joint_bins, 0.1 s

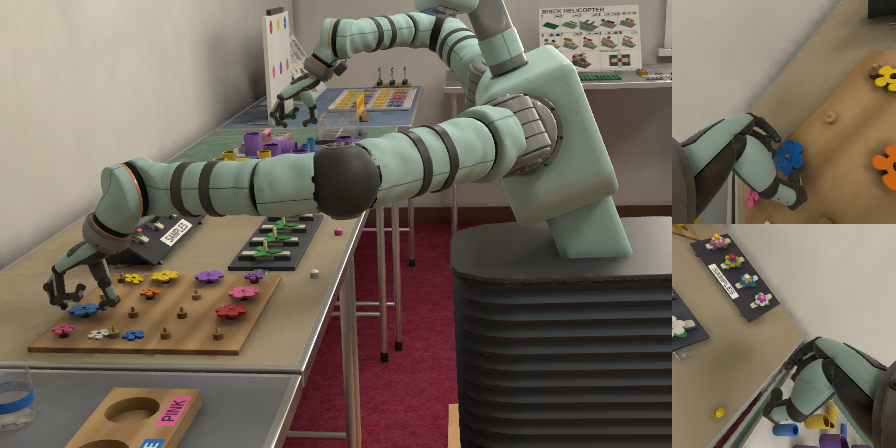R joints 117 98 -81 124 104 -74 68, 548 -265 152, 0 0 -100, 98 18 0, 17, tips 14 18 90, 14 60 91, 6 36 62. L joints 86 72 -63 67 95 -59 34, 731 402 16, 0 0 -100, -100 1 0, 30, tips 13 -11 91, 13 -69 92, 5 -37 62. Torso joints 82. Base. Camera 205 1478 453, 15 -95 -28, -99 -14 -4

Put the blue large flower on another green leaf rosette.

128 128 128 128 128 128 128 54 128 128 128 128 128 128 128 128 128 128 127 128 126 128 128 127 68 128 127 128 128 129 128 128 128 128 128 128 128 128
